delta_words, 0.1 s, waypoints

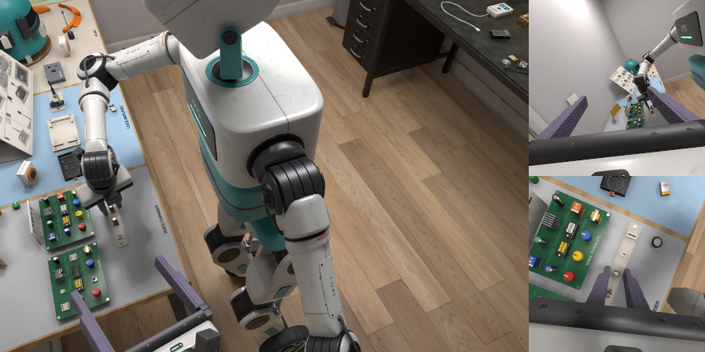R -402 1008 686, -17 96 23, 79 -1 62, 29. L -209 643 297, -65 7 76, 74 32 60, 128. Base. Camera 1814, 2 78 62, 100 -2 0

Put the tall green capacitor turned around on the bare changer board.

R right 0 tipaway 0 close 29 L right 0 tipaway 0 B500500500
